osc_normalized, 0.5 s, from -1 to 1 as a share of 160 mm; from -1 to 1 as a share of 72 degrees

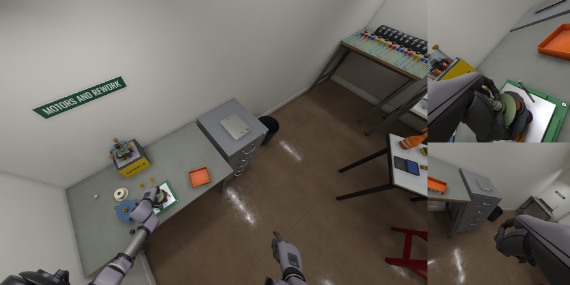R 231 -250 246, 0 0 -100, 100 0 0, 0, tips 32 78 94, 26 110 121, 5 41 64, -11 37 59, -27 36 54. L 282 399 58, 0 0 -100, -88 -48 0, 12, tips 15 -26 108, 22 -63 109, 5 -44 69, -11 -40 61, -27 -38 55. Base. Camera 223 21 1019, 47 15 -87, 31 -95 0

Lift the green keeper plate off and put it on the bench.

[0.000, 0.000, 0.000, 0.000, 0.000, 0.000, 1.00, 0.000, 0.000, 0.000, 0.000, 0.000, 0.000, 0.000, 0.000, 0.000, 0.000, 0.000, 0.000, 0.000, 0.000, 0.000, 0.002, -0.001, 0.081, 0.000, 0.000, 0.000, 1.00, 0.000, 0.000, 0.000, 0.000, 0.000, 0.000, 0.000, -0.001, -0.028, -0.001, -0.007, -0.024, -0.001, -0.008, -0.022, 0.000, 0.000, 0.000]
